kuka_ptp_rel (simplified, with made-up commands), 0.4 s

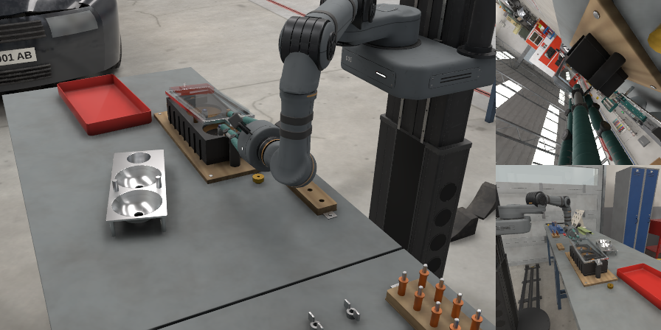R joints -12 -30 84 92 -82 105 -121, 472 -37 119, 1 -100 -10, 10 10 -99, 24. Torso joints 867. Base. Camera 945 1074 667, -37 -80 -48, -91 42 0

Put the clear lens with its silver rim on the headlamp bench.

PTP_REL {A1 6.37, A2 -7.91, A3 -3.02, A4 -0.62, A5 1.56, A6 1.16, A7 19.41}
SET_torso({t1 1.9})
